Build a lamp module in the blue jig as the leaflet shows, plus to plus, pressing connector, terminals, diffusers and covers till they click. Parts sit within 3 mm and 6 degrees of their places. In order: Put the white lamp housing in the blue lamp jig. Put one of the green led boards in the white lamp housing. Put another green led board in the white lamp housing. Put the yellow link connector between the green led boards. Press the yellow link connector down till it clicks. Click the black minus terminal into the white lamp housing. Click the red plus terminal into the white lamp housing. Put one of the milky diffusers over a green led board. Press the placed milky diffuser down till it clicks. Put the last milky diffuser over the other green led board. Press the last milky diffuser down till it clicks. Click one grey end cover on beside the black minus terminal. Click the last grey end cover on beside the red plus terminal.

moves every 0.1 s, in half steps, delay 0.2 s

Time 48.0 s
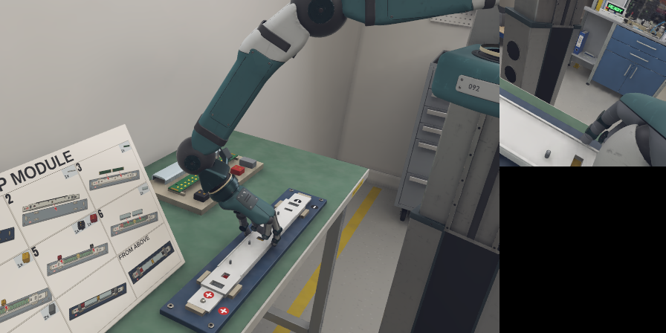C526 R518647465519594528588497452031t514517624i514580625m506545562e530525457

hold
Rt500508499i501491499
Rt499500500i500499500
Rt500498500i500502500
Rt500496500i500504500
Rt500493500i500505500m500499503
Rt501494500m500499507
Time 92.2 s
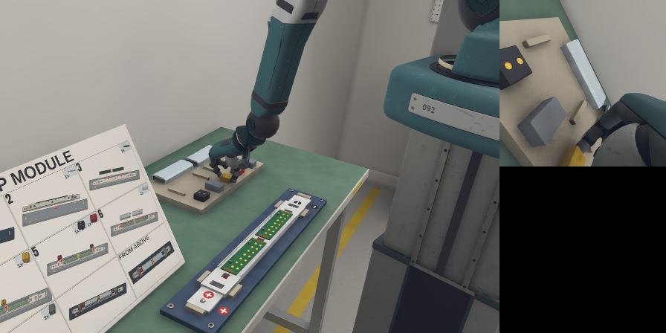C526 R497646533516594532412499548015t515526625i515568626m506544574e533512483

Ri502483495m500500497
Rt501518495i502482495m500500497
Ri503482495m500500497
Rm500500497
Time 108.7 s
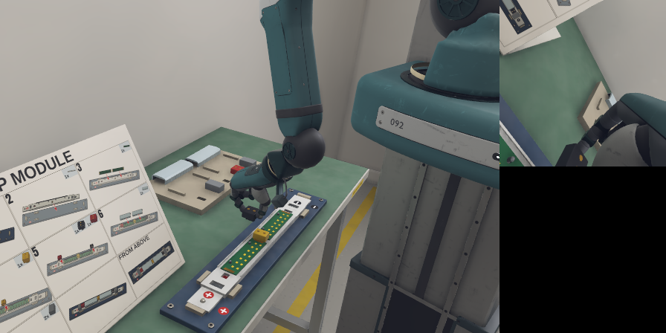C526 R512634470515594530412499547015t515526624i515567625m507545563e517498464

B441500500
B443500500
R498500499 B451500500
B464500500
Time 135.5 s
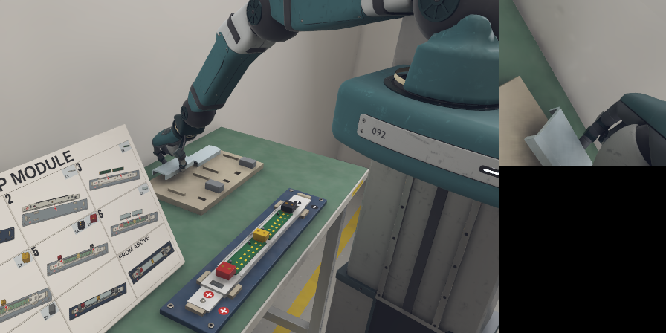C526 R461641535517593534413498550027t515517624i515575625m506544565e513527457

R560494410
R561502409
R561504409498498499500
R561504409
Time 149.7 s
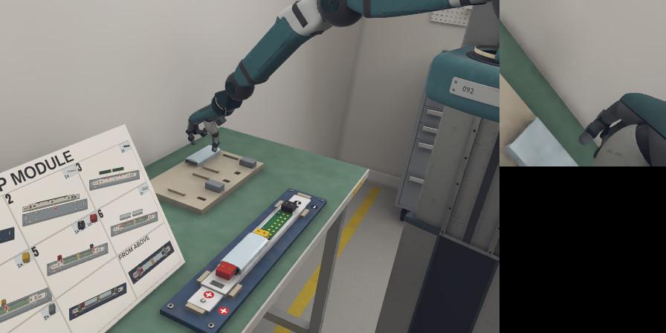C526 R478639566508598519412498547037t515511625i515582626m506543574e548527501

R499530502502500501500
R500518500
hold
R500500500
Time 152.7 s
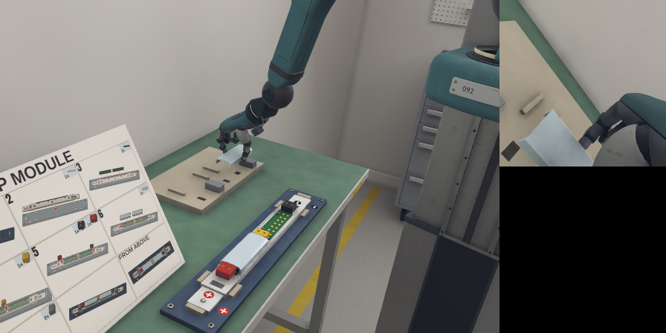C526 R503634543507598520412497547028t515516624i515573625m506544564e548501502

R583506422
R583504422
R583504422
R583504422
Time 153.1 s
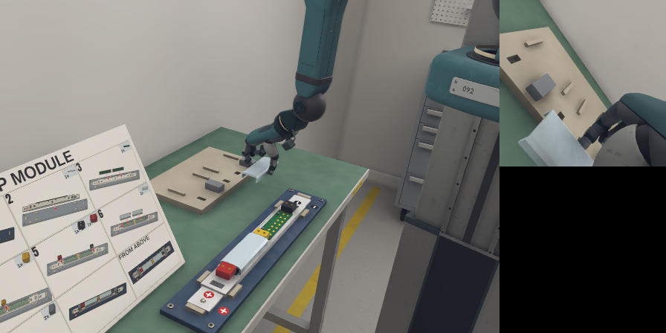C526 R520635527507598519412497547028t515516624i515573625m506544564e549496501

R583504422
R581504425
R566504439500500500500
R549502456
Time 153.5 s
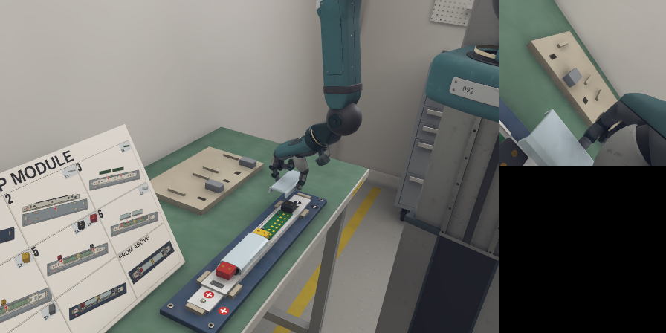C526 R537636510508598519412498547028t515516624i515573625m506544564e548497501

R526502477
hold
hold
R500500500
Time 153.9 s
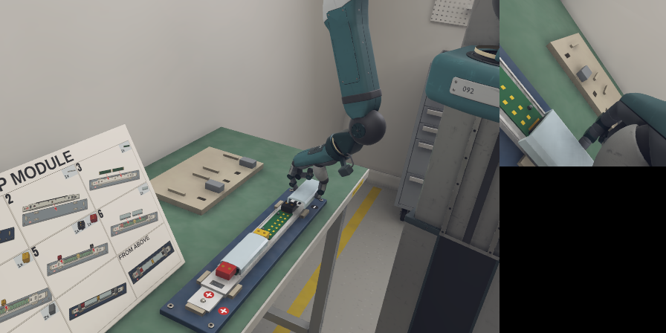C526 R545636503507598519412497547028t515516624i515573625m506544564e548501502

B501500500
B509500500
B524500500
B540500500
B550500500
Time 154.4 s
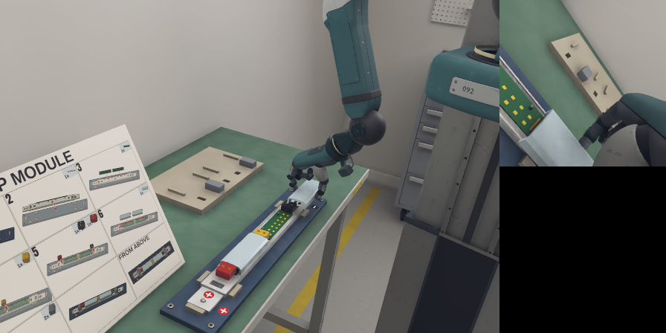C526 R545636502507598519412497547028t515516624i515573625m506544564e547501501

B553500500
B548500500
B537500500
B520500500
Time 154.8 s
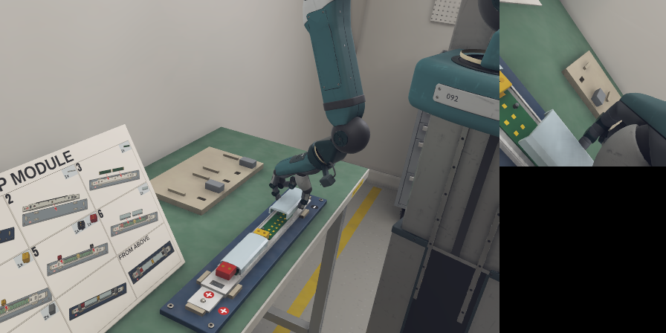C526 R532636488508598519412498547028t515516624i515573625m506544564e535501487

hold
hold
hold
hold
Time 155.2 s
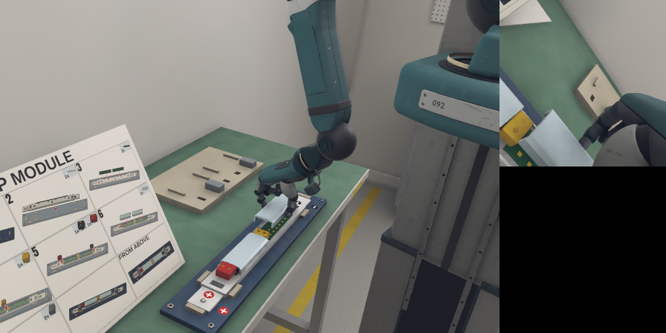C526 R526636480508598519412498547028t515516624i515573625m506544564e528501479

hold
hold
hold
hold
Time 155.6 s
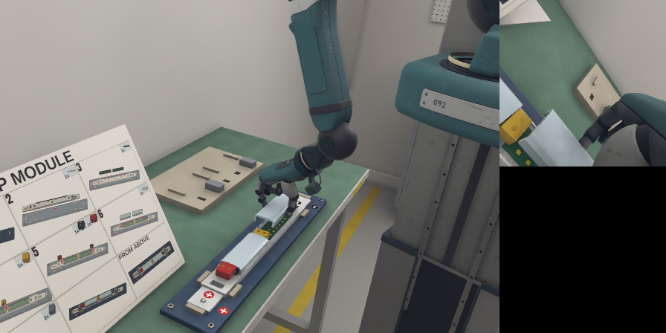C526 R526636480508598519412498547028t515516624i515573625m506544564e528501480

hold
R500514500
R502528501500498497500
R502532501
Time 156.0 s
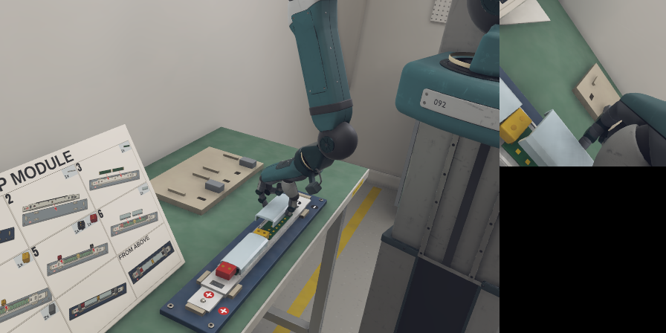C526 R526636481508598519412498547028t515516624i515573625m506544564e528501480

R500526500
R500516500
hold
Rt499509499m500501499
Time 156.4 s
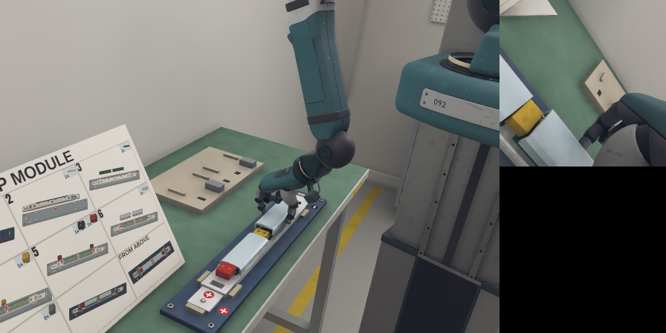C526 R526642481509598519411499546028t515516624i515573625m506544564e528506480

hold
R500500500
R500502500
R500506500
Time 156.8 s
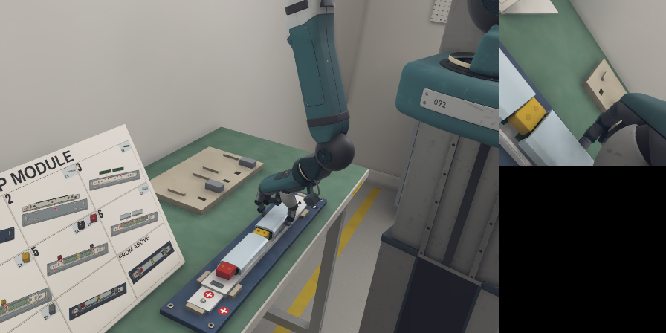C526 R526643481509598519411499546028t514516624i515574625m506545563e528507480

R500506500
R500506500
hold
hold
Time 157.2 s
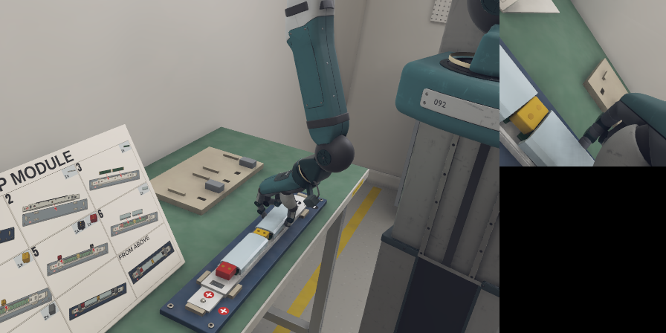C526 R526644481509598519411499546028t514516624i515574625m506545563e528508480

hold
Rt501504500i501496500
Rt499500500i500499500
Rt500498500i500502500
Rt500496500i500504500
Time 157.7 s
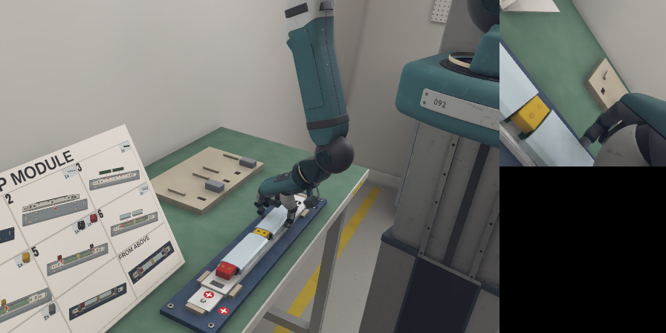C526 R526644481509598519411499547029t514516624i515574625m506545563e528509480

hold
Rt500498500i500504500m500500501
Rt500501500m500499505
Rt501501500m500498507
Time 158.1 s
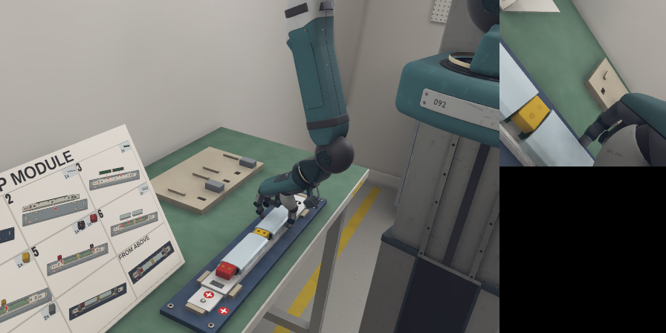C526 R526644481509598519411499546035t514512624i515578626m506545563e528509480

R500496500t501501500m500498508
R503486500t501501500m500500506
R504480498t500505500i500495500m500500505
R503480500t500505500
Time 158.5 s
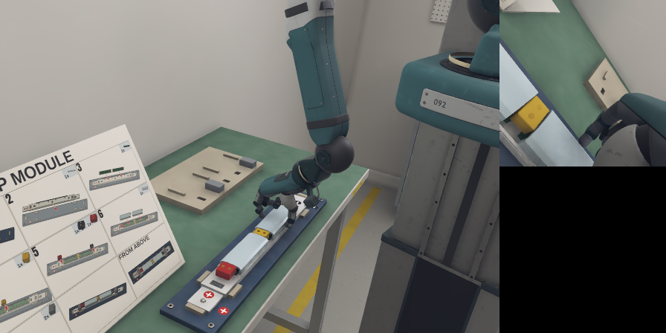C526 R526644481509598519411499546033t515513624i515580625m506543571e528508480

R501486498t500505500i500495500
R500492500t500504500i500496500
Rt501500500i500498500
Rt501509499i502490499m500500498
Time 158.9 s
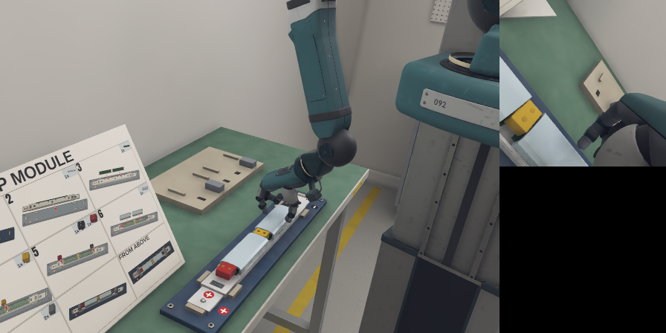C526 R527640480509598519411499546026t515518624i515575625m506543574e528505480

Rt500504500i500496500m500501500
Rt500504500
Rt500508498i500491498m500500499
Rt500499500i500499500m500500501
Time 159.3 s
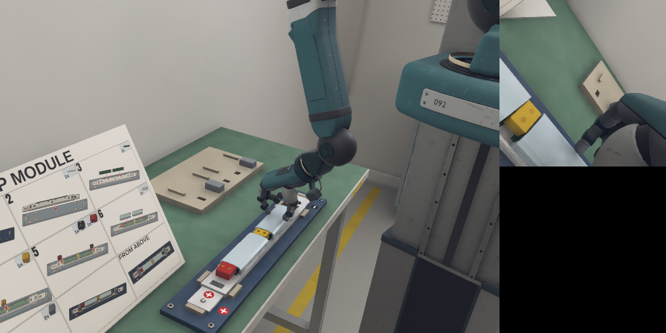C526 R527640480509598519411499546017t516524624i516568625m506544574e528505480

R500502500t500508499i501491498m500500499
R500506500t499500501i499502501m500500501
R500510500t500507499i501493499m500500499
R500512500t500498501i500505501m500500501
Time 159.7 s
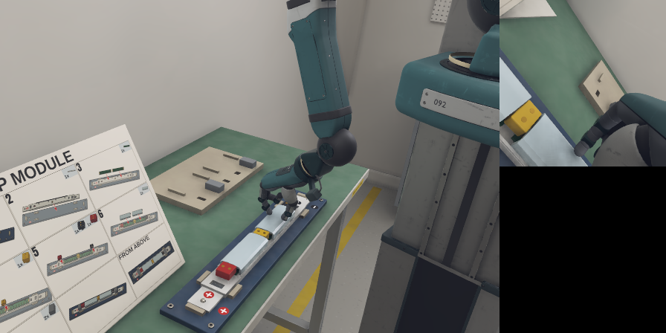C526 R527640480509598519411499546010t516529623i516562624m507544574e528505480

R500516500500500500500i499506502
R502520501t500497501i499507502
R502522501i499508502
R503526500i499509502
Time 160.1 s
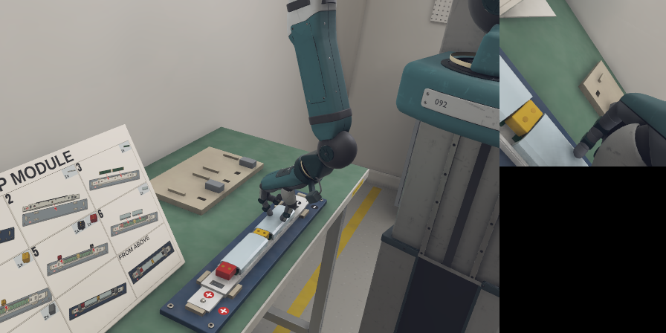C526 R527641480508598520412497546010t515528624i515562624m507544574e528506480

R503528500i499510502
Ri499511503
R502522501i499511503
R502512501i499512503
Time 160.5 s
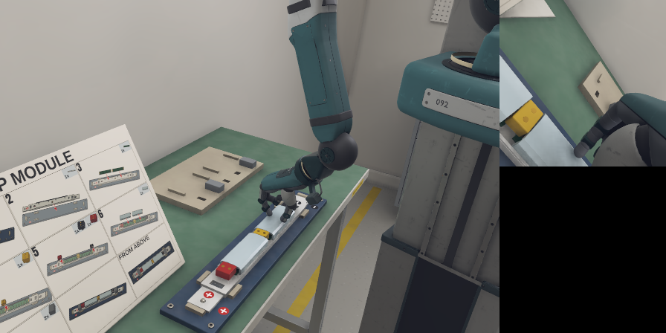C526 R526641480507598521412496547011t515527624i515562624m507544574e528507480

R502500501t501486500i500526502
R500488503t500481499i500534500
R500478503t500486500i501523499
R502470501i500500499
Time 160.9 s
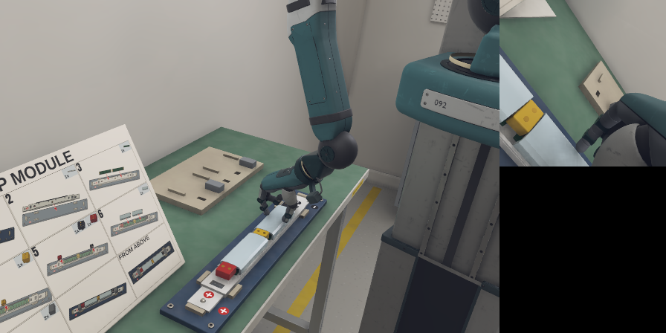C526 R527641480508598520412498547026t515521625i515579627m507544574e528506480

R501476498t500499500i500490500
R500488500
hold
hold
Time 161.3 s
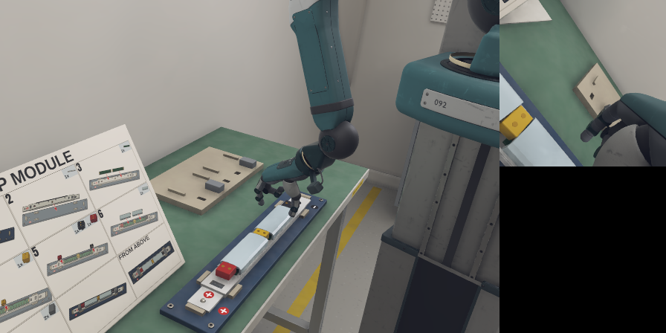C526 R527636480508598519411498546038t515511624i515584625m507544574e529500480

hold
R495498528503502500500t500503500i500496500
R488498558506504499500t501513499i501485499m500500498
R481498585507504497500t500504500i500495500m500500499
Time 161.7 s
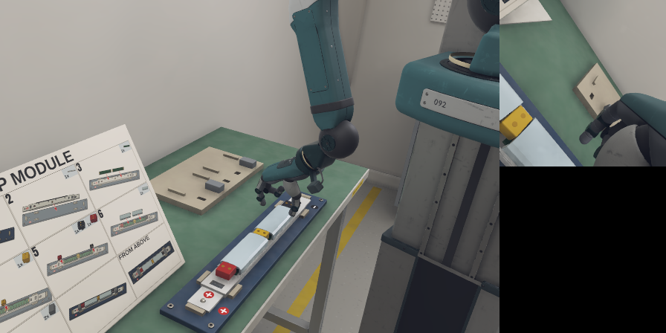C526 R527636481509598519412499547037t515511624i515583625m507544574e529500480

R479496601508504496500t500498500i500503500m499500500
R479496608509504494500m500500501
R479496611511504495500m500500501
R479496611511502495500t500499500
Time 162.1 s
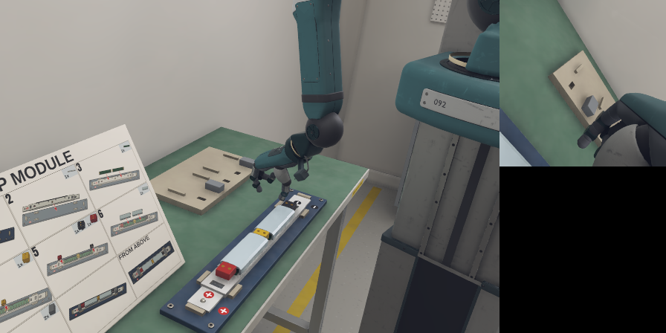C526 R523635499512596524413498549031t515515624i516578625m506544574e534497484

R478496610511500495500
R478496610509500494500
R478496610509500494500
R478494610511498495500
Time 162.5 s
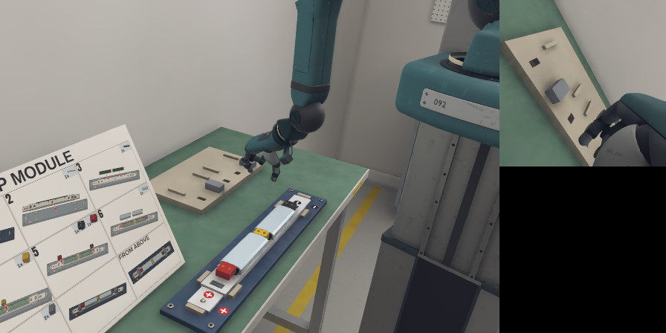C526 R518635522515594531413497550034t515513624i516580625m506544574e540496489

R478496610511498495500
R479502608509496494500
R480510604509496494500
R484520577508498496500
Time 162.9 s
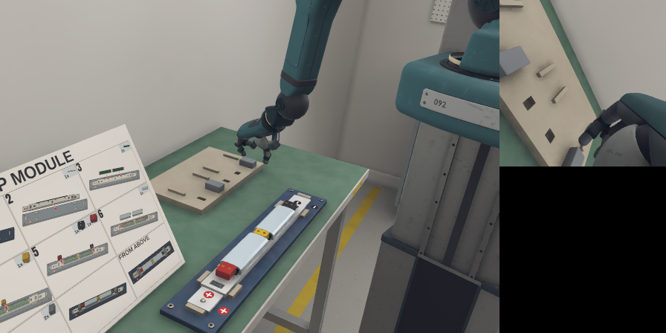C526 R513634547519591538413498548034t515513624i516580625m506544574e545501493

R489528546
R496522519503498500500
hold
hold
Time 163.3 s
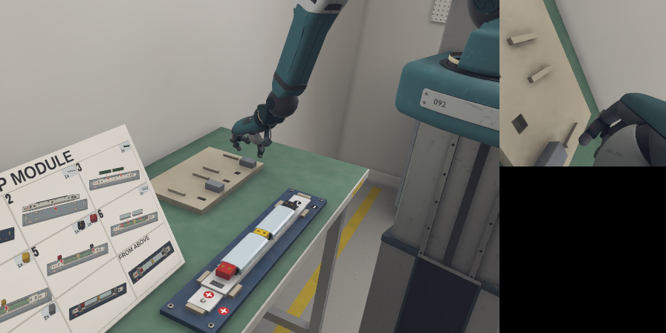C526 R511638559520589540412499547034t515513624i516580625m506544574e546509495

hold
R498514499
R498528499
R501534498
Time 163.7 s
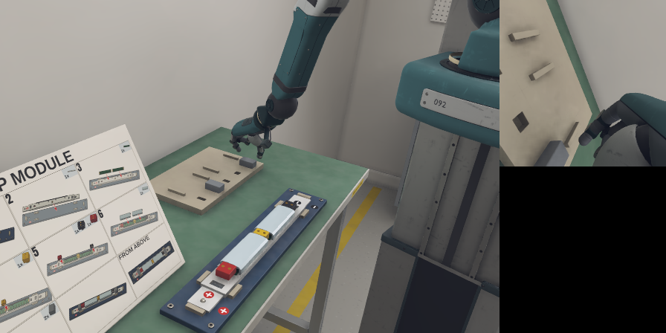C526 R511639559520589541412498547034t515513624i516580625m506544574e546511495

R501528498
R501518498
hold
hold
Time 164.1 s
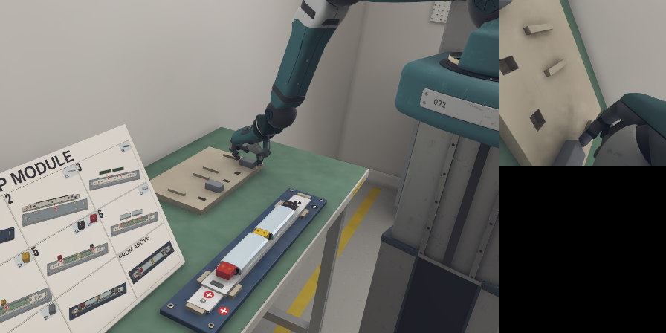C526 R511645559520589541412498547034t515513624i516580625m506544574e546516495

Rt500505500i500495500
hold
Rt500505500
Rt500504500i500496500
Rt500504500i500496500
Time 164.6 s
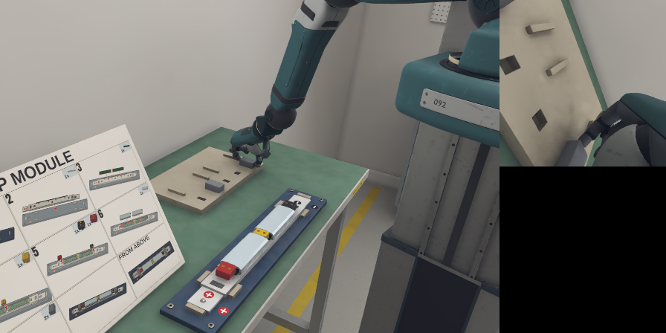C526 R511645559520589541412498547029t515516624i516577625m506544574e546517495

Rt500499500i500499500
Rt500504500i500496500m500500499
Rt500508499i500492499m500500497
hold
Rt501510499i501491499m500500497
Rm500500497
Rm500500497
Ri501491498m500500497
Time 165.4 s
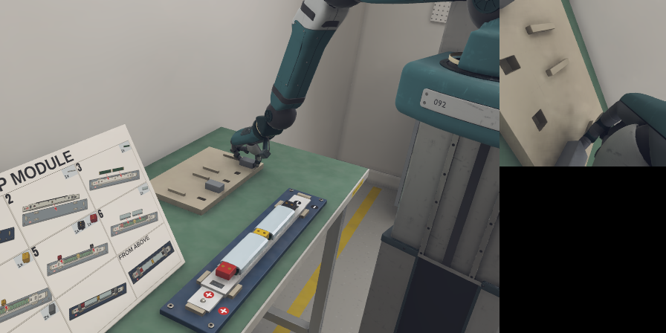C526 R511645559520589541412498547025t515519624i515574625m506544571e546517495

R500498500
R500486500m500500497
R500472500
R502448497m500500497
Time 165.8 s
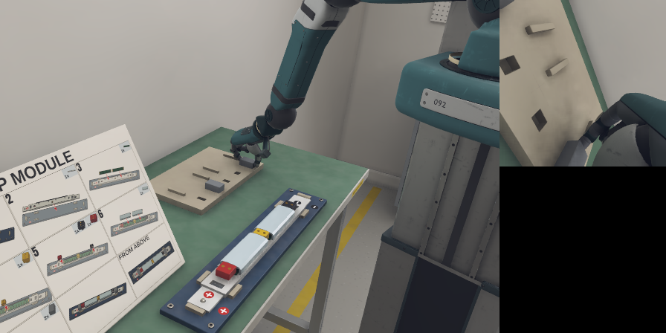C526 R511645559520589541412498547024t515519625i515574625m506544567e546517495

R508434489
R522442462
R542464432t500509498m500501498
R553486413
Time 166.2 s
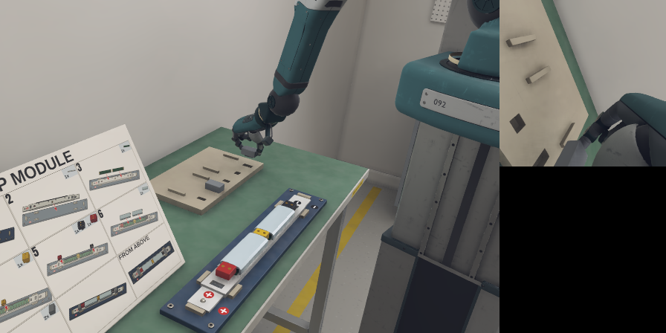C526 R513633555520589542412498547024t515519625i515574625m506544564e546504495

R557498410
R558506409
R558506409
R557506408
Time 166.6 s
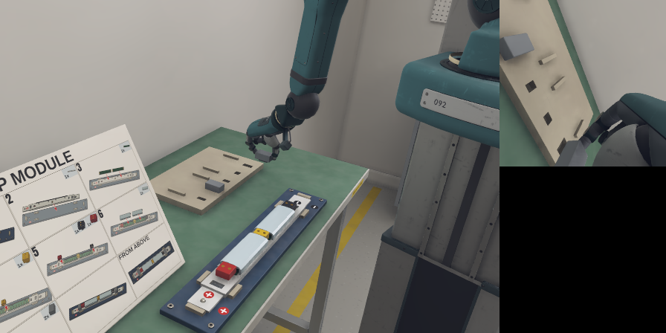C526 R522631540520589542412498547025t515519624i515574625m506545562e547497494

R557506408
R555506409
R555506414500500500500
R546504429
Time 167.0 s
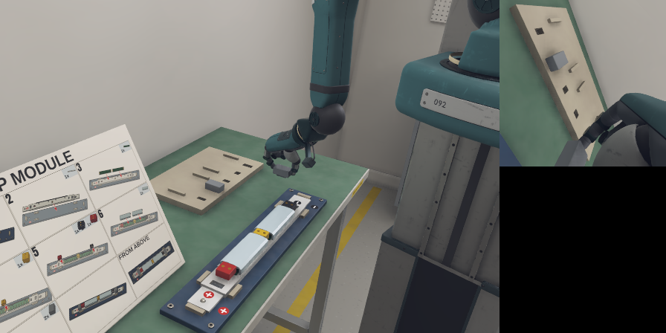C526 R533632520520589542412498547025t515519624i515574625m506545562e547496494

R533502450
R517502473
hold
hold
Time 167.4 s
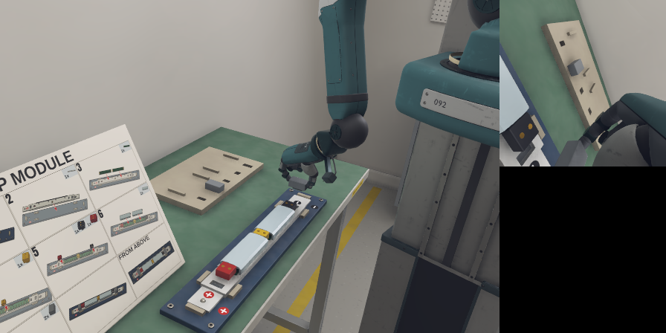C526 R542633507520589542412498547025t515519624i515574625m506545562e547499494

hold
B503500500
B510500500
B516500500
B514500500
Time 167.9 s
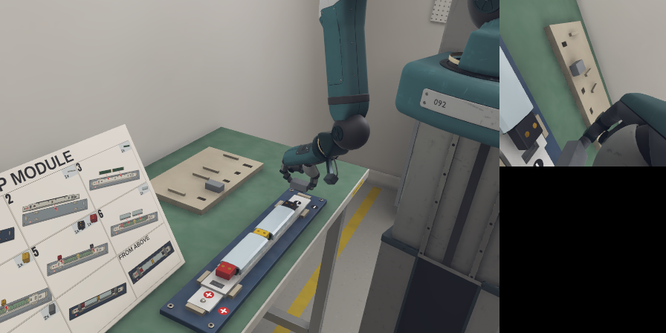C526 R542633507520589542412498547025t515519624i515574625m506545562e546500494

hold
hold
hold
hold
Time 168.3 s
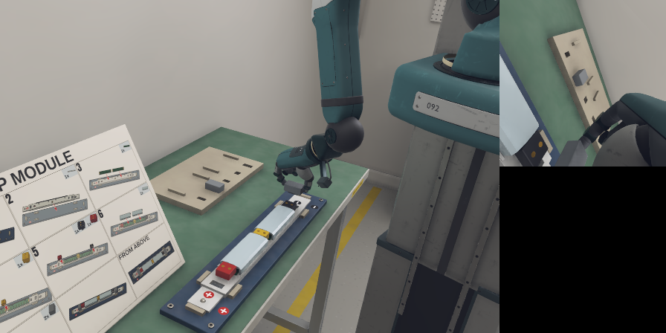C526 R538633502520589542412498547025t515519624i515574625m506545562e543500490

hold
hold
hold
R503514502
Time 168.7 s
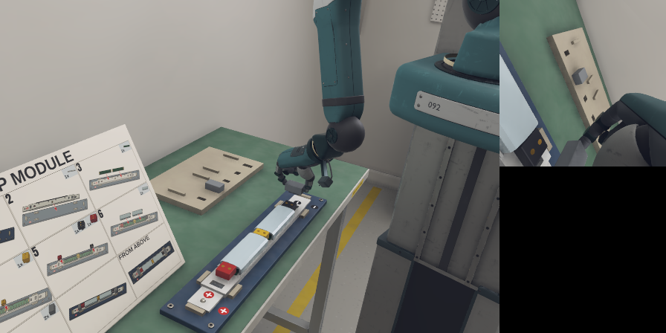C526 R538633503520589542412498547025t515519624i515574625m506545562e543500490

R503528502
R503532502500502500500
R502528504
R502524501
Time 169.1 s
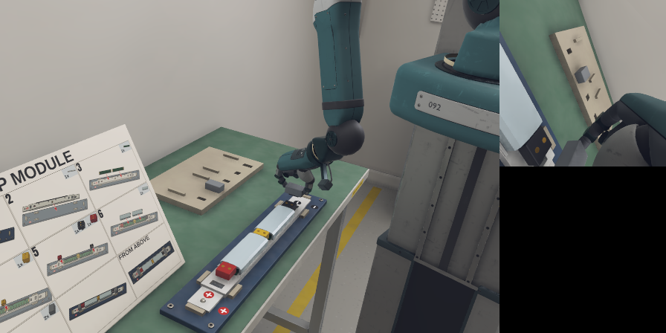C526 R539636503520589542412498547025t515519624i515574625m506545562e543502491

R498520499
R500512497
hold
hold
